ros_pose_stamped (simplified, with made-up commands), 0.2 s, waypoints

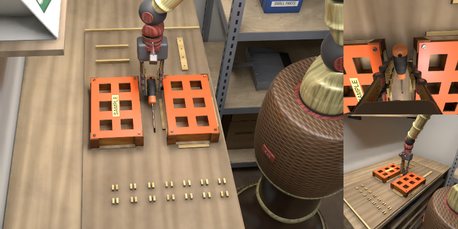R 449 -345 75, 5 11 -99, -92 39 0, 32. Base. Camera 978 623 1208, -35 -55 -75, -87 48 5
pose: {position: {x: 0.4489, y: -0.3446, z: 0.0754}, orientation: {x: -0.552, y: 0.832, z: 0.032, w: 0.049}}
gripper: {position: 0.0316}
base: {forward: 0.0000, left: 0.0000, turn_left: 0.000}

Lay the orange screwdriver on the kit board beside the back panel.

pose: {position: {x: 0.4482, y: -0.3467, z: 0.0617}, orientation: {x: -0.553, y: 0.833, z: 0.008, w: 0.018}}
gripper: {position: 0.0151}
base: {forward: 0.0002, left: 0.0000, turn_left: 0.000}
